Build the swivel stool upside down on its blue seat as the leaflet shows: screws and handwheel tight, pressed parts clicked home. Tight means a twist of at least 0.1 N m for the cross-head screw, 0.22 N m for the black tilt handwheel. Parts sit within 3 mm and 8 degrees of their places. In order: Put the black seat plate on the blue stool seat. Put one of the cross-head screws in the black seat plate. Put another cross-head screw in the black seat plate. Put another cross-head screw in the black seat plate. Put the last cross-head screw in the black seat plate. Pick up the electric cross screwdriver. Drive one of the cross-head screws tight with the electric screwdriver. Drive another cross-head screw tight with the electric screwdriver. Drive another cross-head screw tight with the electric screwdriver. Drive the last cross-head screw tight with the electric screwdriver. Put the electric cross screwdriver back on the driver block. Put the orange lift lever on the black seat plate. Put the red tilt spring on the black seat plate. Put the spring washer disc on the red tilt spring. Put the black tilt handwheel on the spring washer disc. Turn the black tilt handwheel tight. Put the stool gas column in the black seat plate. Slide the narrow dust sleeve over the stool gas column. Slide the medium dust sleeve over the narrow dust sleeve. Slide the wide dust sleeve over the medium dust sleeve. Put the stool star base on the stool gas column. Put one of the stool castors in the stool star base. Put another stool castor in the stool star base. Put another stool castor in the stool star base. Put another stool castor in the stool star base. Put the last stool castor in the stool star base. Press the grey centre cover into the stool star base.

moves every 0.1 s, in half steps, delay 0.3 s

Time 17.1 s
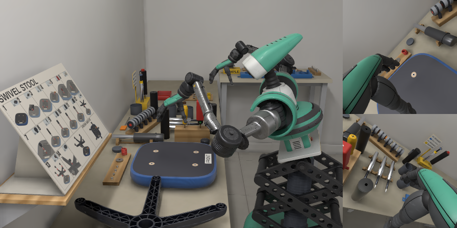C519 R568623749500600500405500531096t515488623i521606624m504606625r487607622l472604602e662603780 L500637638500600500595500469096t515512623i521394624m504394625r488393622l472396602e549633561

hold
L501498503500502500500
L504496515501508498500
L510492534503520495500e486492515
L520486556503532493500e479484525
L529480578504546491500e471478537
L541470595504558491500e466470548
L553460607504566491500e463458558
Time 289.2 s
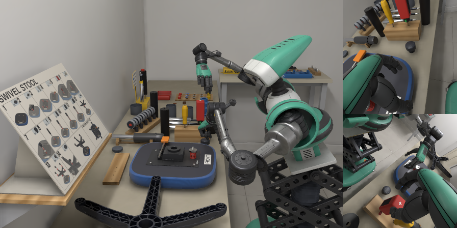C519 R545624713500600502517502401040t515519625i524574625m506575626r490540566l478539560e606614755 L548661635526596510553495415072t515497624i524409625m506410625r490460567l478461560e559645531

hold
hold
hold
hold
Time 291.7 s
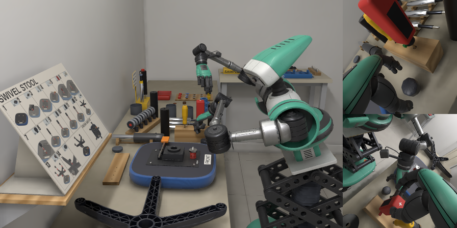C519 R545624713501600502517502401040t515519625i524574625m506575626r490540566l478539560e606614755 L541672684500600500581500442072t515497624i524409625m506410625r490460567l478461560e544641587

L496536500t500495500i500502500r500500499l501500499
L498534499t500499500l501500500e502508496
L500526500
L500514500
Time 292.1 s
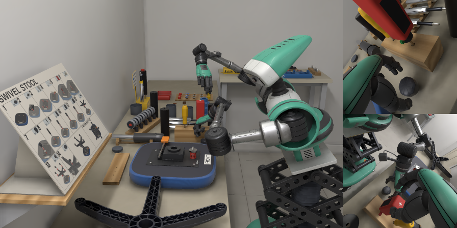C519 R545624713501600502517502401040t515519625i524574625m506575626r490540566l478539560e606614755 L540678684500600500581500442063t515492624i524414625m506414625r490460567l478461560e545644586

hold
hold
hold
L503502499t500495500i500505500m500505500
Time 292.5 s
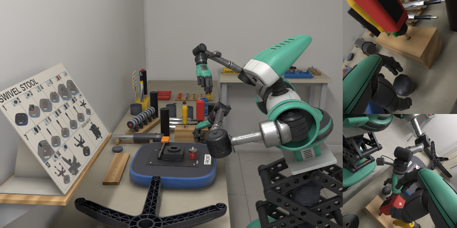C519 R545624713501600502517502401040t515519625i524574625m506575626r490540566l478539560e606614755 L540683684500600500581500442061t515491624i524415625m506415625r490460566l479461560e545646585

hold
L500502500i500505500m500505500
Lt500496500i500505500m500505500
Lt500496500i500505500m500505500
Lt500496500i500505500m500505500
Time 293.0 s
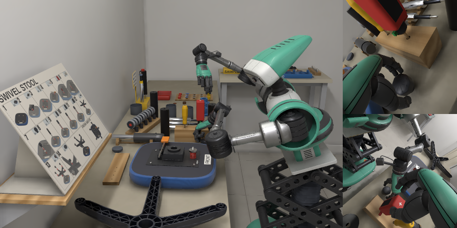C519 R545624713501600502517502401040t515519625i524574625m506575626r490540566l478539560e606614755 L540684684500600500581500442053t515487624i523419625m506419625r490460566l479461560e545646585

Lt500496500i500505500m500505500
Lt500496500i500505500m500505500
Lt500499500i500501500m500501500
Lt501492499i500503499m500503499r500500499l500500499
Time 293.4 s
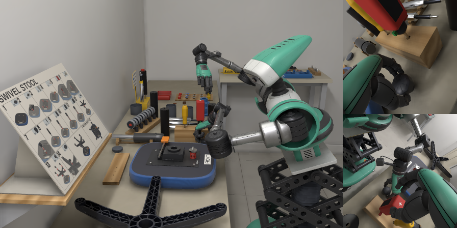C519 R545624713501600502517502401040t515519625i524574625m506575626r490540566l478539560e606614755 L540684684500600500581500442044t515484624i524424625m506425626r490460566l479461560e545646585

Lt501484497i499506498m500506497r500500497l500500497
Lt502478496i499509498m500509497
Lt501480496r500500497l501500497
Lt501479496i499511499m500510498r500500497l501499497
Li499511498m500510497
Lr500500497l500500498
